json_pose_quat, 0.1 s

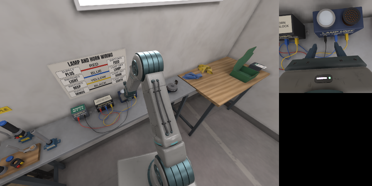R 635 124 99, 48 14 -87, 30 -95 1, 60. Camera 4 134 780, 70 -14 -70, -20 -98 0
{"arm": {"position": [0.635, 0.124, 0.099], "rotation": [0.033, -0.954, -0.150, -0.256], "gripper": 0.060}}

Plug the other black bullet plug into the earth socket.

{"arm": {"position": [0.612, 0.117, 0.140], "rotation": [0.039, -0.945, -0.148, -0.288], "gripper": 0.063}}
